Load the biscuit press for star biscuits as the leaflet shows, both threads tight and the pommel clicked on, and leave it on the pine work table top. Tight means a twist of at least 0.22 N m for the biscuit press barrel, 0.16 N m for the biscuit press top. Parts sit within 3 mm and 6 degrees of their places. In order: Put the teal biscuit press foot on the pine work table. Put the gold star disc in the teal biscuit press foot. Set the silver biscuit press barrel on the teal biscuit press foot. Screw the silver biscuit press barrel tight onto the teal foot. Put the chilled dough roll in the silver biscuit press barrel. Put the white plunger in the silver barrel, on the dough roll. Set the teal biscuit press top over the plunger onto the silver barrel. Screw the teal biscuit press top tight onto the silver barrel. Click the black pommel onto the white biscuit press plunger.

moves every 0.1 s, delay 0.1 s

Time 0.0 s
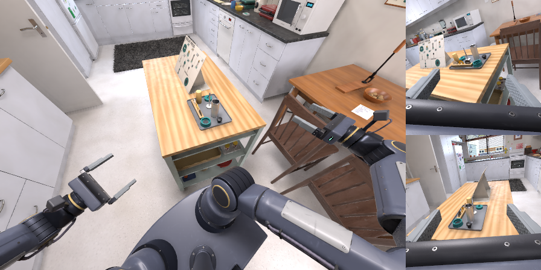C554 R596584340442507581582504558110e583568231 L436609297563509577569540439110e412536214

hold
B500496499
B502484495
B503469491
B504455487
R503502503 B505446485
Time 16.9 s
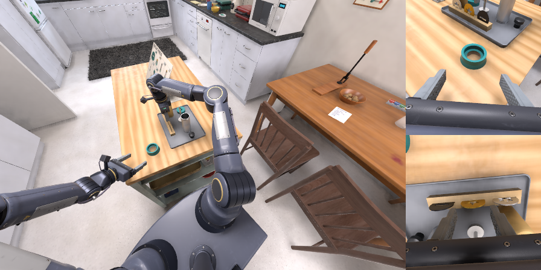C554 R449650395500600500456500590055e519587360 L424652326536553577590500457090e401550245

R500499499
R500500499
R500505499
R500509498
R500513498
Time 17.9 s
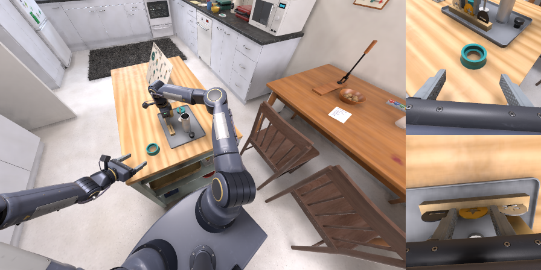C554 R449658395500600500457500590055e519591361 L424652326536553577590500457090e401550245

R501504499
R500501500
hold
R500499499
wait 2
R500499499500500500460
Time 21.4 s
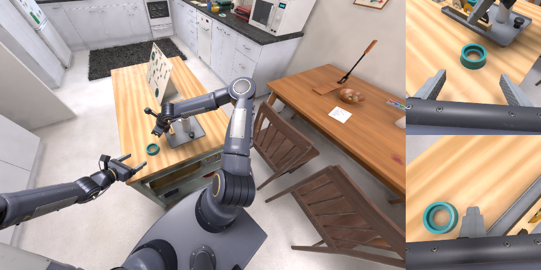C554 R439650370453588511518497598000e542581358 L424651326536553577590500457090e401550246

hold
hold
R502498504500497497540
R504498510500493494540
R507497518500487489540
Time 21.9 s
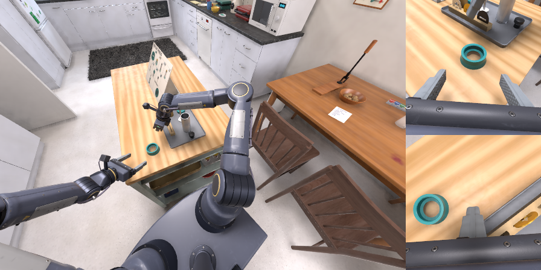C554 R440650372458591505509498600000e541583358 L424651326536553577590500457090e401550245

R510496526500481484540
R512493536502475479540
R514493539504473478527
R513494535505476480500
R510497527505482485500
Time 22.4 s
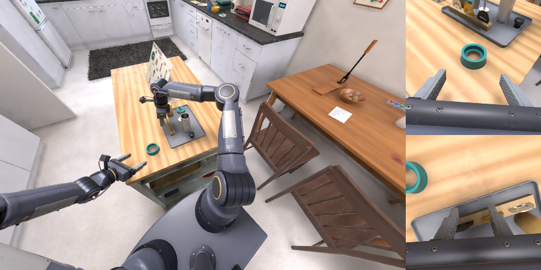C554 R446648388488599497470499595055e524586360 L424651326536553577590500457090e401550245

R506503517505488491500
R504509508503494495500
R502508502
hold
hold
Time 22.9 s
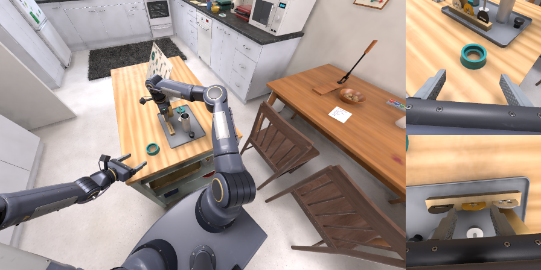C554 R448650395500600501456499590055e519587360 L424651326536553577590500457090e401550245

hold
R500504499
R500510499
R500514500
R500514500
R500513499
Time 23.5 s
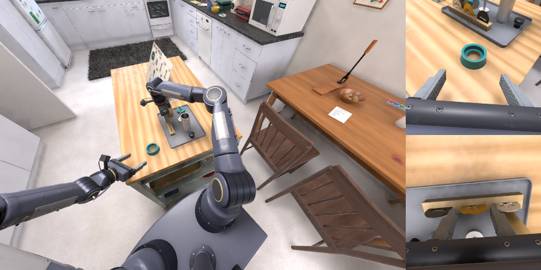C554 R448654395500600501456499590055e519589360 L424651326536553577590500457090e401550245

R500511499
R501509499
R501508499
hold
R500501499
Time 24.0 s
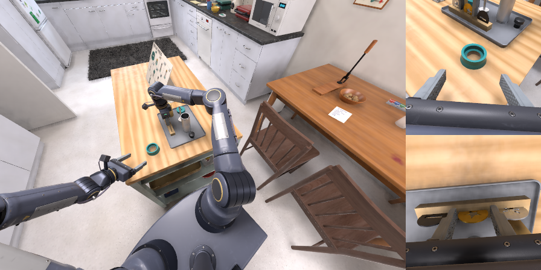C554 R448660395500600501456499590055e519592361 L424651326536553577590500457090e401550245

hold
hold
R500499499500500500460
R500499499500500500460
R500499499500500500460
R500499499500500500460
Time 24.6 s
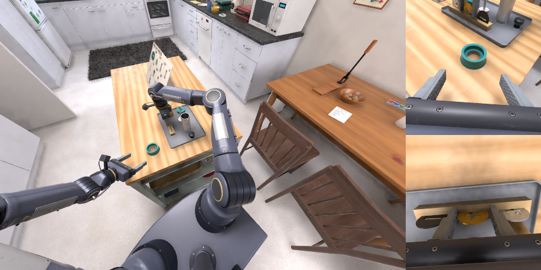C554 R448660395500600501456499590049e518592361 L424651326536553577590500457090e401550245

R501499499500500500490
R501499499500500500490
R501499499500500500490
hold
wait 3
R500495499
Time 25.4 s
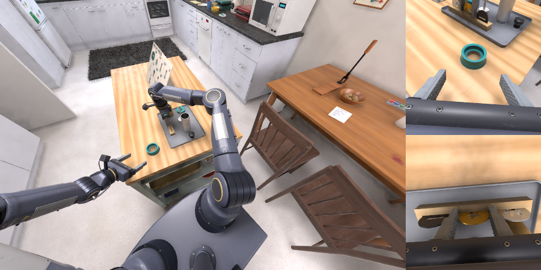C554 R448660395500600501456499590049e518592361 L424651326536553577590500457090e401550245

R500489499
R500480499
R500474498500501501500
R498474493499504504500
R495480485497509507500
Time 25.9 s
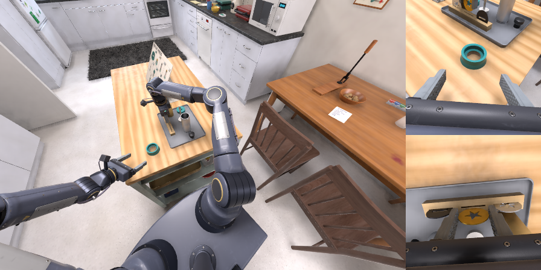C554 R447651394498600500458499591049e520587360 L424651326536553577590500457090e401550245

R492491474496516512500
R488499464495523518500
R486504457496528523500e544499500
R484505455497531526500
R485504459499528525500
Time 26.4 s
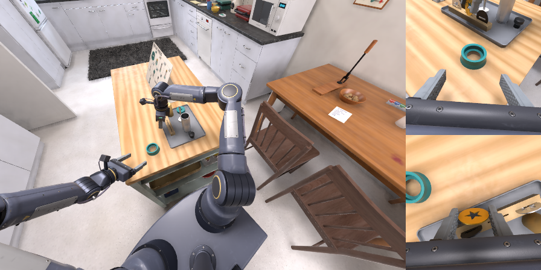C554 R441650376466594502499497600049e537584359 L424651326536553577590500457090e401550245

R488502466501523521500e518478490
R490502470502521518500e505471488
R492502473503519516500e496474489
R493503474504517514500e495493497
R494502476504515512500e495515507
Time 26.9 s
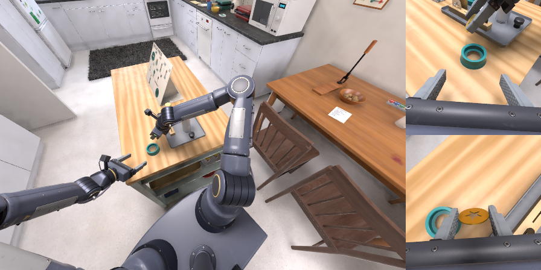C554 R436652363444580521533498594049e541574355 L424652326536553577590500457090e401550246

R493501478505516512500e492529514
R493500478507518514500
R492499477509519515500
R494498481507516512500
R496499486505511508500
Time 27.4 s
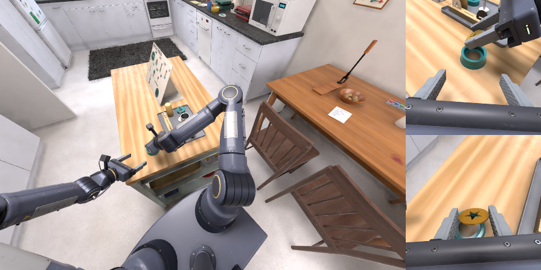C554 R432653350438561549562500579049e531591362 L424651326536553577590500457090e401550245

R499499494503505503500
R500499498
hold
hold
R500503499500500501500
R500506499
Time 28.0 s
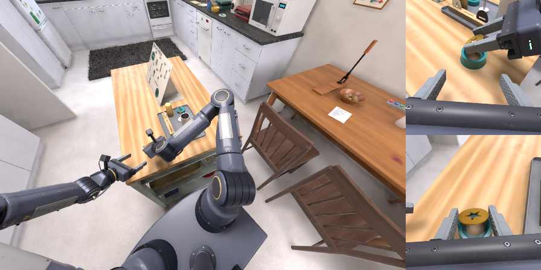C554 R432653349438558553565499576049e527593362 L424651326536553577590500457090e401550245

R501509499
R501509500
R500509500
R500507499500500500514
R501504499500500500509
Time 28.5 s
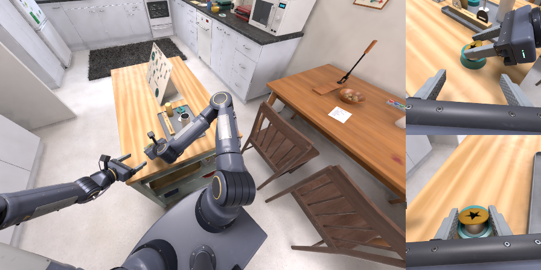C554 R432658349438557553565500576049e526598363 L424651326536553577590500457090e401550245

R501501499
hold
hold
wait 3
R500493499
R501485500
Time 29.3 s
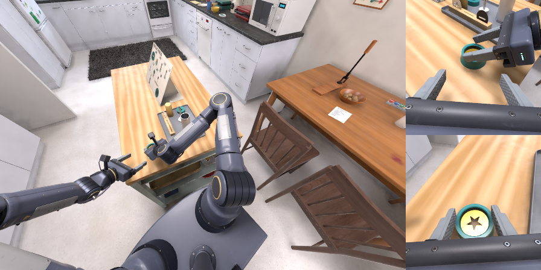C554 R432658349438557553565500576058e526597363 L424651326536553577590500457090e401550245

R502474500
R506467503499501499514
R518467511497502496500e527466490
R530471520495504494500
R541474528493505493500
